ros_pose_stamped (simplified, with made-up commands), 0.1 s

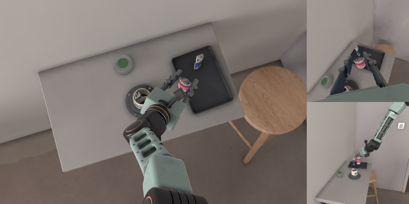R 654 50 149, 78 -15 -61, -19 -98 0, 40. Camera 319 16 1226, 22 9 -97, 35 -94 0
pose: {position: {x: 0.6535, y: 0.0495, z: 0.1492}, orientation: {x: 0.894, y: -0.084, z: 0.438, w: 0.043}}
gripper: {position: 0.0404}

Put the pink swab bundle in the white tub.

pose: {position: {x: 0.6406, y: 0.0649, z: 0.1578}, orientation: {x: 0.897, y: -0.011, z: 0.441, w: 0.007}}
gripper: {position: 0.0357}
